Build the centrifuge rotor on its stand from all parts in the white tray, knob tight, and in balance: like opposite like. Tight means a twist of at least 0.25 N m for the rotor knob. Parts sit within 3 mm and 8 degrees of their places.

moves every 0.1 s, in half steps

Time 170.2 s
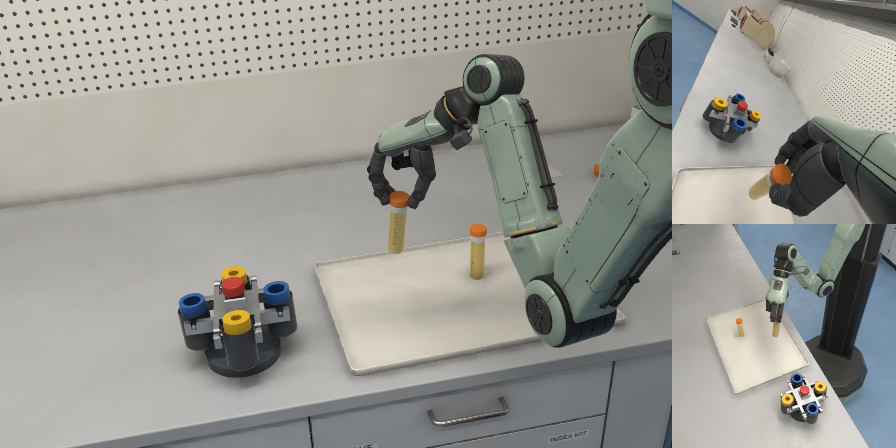C527 R515625516491599514412486545026t519533648i531578650m508578650r487551567e569639449

R396498487501500506500
R396498487501498506500
R396498487
R396498487499500504500
R396498487
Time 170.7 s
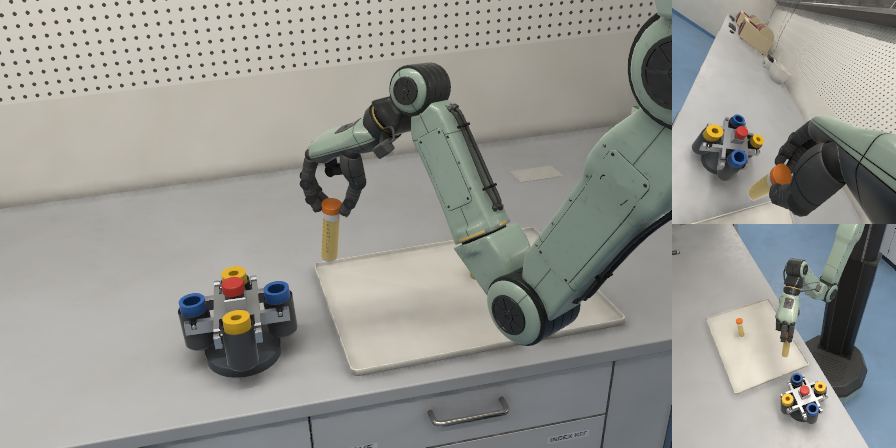C527 R486624512489598513412484545026t519533648i531578650m508578650r487551567e557637449

R396498487499500504500
R396498487499500502500
R396498489
R396498489499498502500
R396498489496498501500
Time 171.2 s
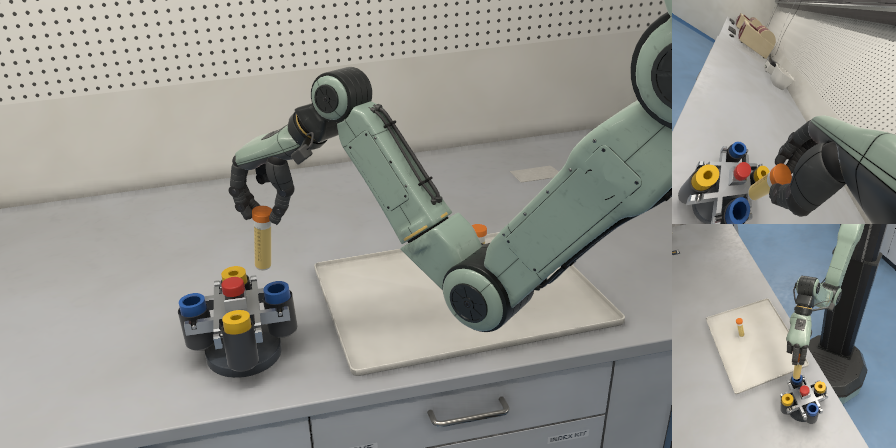C527 R457624508488599511412485544026t519533648i531578650m508578650r487551567e541630450

R396498489
R394500489496500499500
R394508489495500497500
R397516490492500494500
R418528493491500488500
